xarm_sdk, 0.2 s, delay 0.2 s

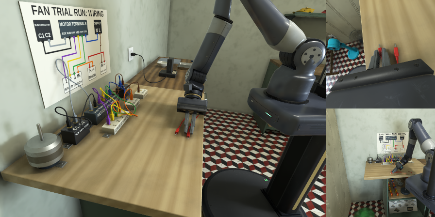R 472 89 18, 19 69 -70, 96 -28 0, 10. Base. Camera 649 649 388, -12 -89 -44, -99 10 6
arm.set_servo_cartesian([472.2, 88.9, 18.5, -179.8, -45.5, 73.9])
arm.set_gripper_position(76)
base.move(0.0, 0.0, 0.0)

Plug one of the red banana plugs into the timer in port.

arm.set_servo_cartesian([490.1, 67.4, 60.3, -188.0, -34.2, 90.5])
arm.set_gripper_position(41)
